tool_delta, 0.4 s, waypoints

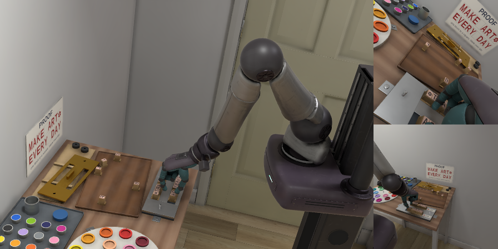R 88 952 1225, -2 100 1, -98 -2 17, 12, tips 15 28 124, 15 66 126, 6 43 71, -9 39 62, -21 39 56. Base. Camera 1005, 7 51 86, 99 -14 0

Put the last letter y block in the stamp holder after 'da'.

R444638493500501445500t500500500i500500500m500500503r500501504l500499503 B500500500
